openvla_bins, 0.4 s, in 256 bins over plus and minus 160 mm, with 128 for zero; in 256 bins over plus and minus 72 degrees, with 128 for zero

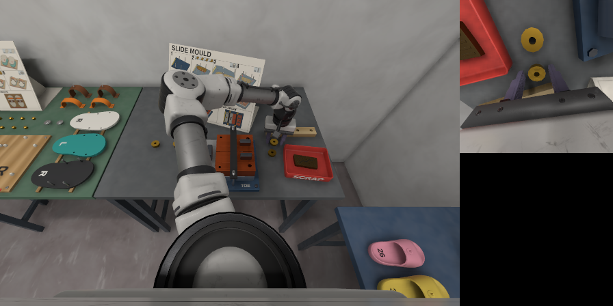R 191 -51 786, -1 58 82, -99 -13 8, 48. Base. Head 0 54. Camera 609, 0 -58 -81

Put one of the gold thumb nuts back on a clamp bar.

128 128 128 128 128 128 0 128 128 128 128 128
